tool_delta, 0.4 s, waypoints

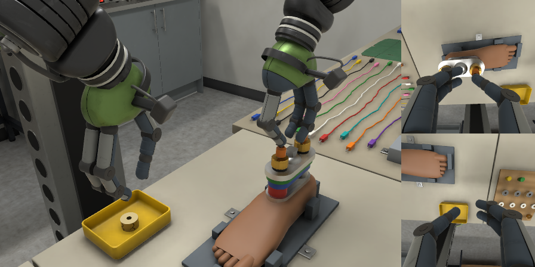R -101 271 401, 0 100 0, -54 0 -84, 28, tips 0 -23 146, 12 22 147, -12 23 146. L 128 286 527, 5 100 3, -80 6 -60, 16, tips 0 15 143, 12 -18 146, -12 -18 147. Base. Camera 464, -2 47 88, 100 4 0

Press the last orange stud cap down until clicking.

R502500501500500500499t500500499i500500500m500499500 L499500516501499500508t500508505i500500500m500501500
